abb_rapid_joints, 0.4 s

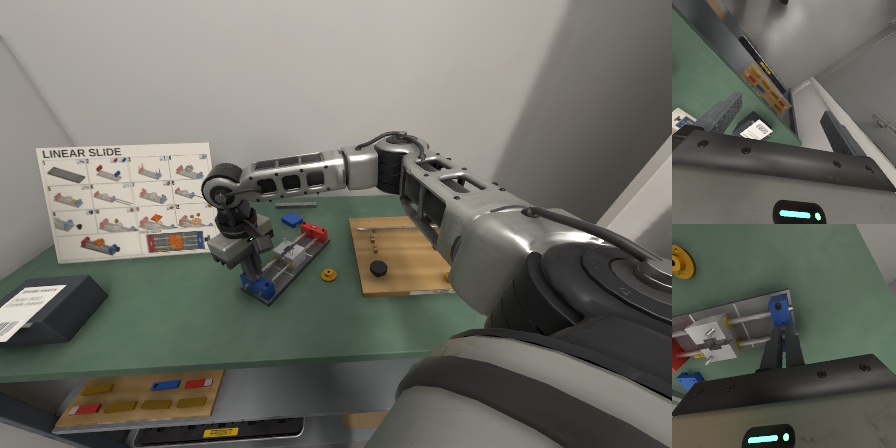R joints 89 37 -94 95 -91 85 -139, 470 -156 70, 0 0 -100, -29 96 0, 6. L joints -35 134 53 96 125 -94 38, 420 262 301, 0 0 -100, 0 100 0, 110. Torso joints 435. Base. Head -43 36. Camera 104 -60 444, 59 -55 -59, -68 -73 0
T_ROB_R: MoveAbsJ [89.0,37.3,-94.2,94.8,-91.3,85.4,-139.3], vmax, fine, tool0;
T_ROB_R: g_MoveTo 6.5;
T_ROB_L: MoveAbsJ [-35.0,133.8,52.5,95.6,125.2,-93.7,38.3], vmax, fine, tool0;
T_ROB_L: g_MoveTo 110.0;
Set_torso [434.9];
Set_base [0.0,0.0,0.0];
Set_head [-42.9,36.0];

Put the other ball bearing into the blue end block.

T_ROB_R: MoveAbsJ [88.3,37.5,-94.5,95.0,-92.1,84.7,-139.2], vmax, fine, tool0;
T_ROB_R: g_MoveTo 16.5;
Set_base [-0.1,0.0,0.0];
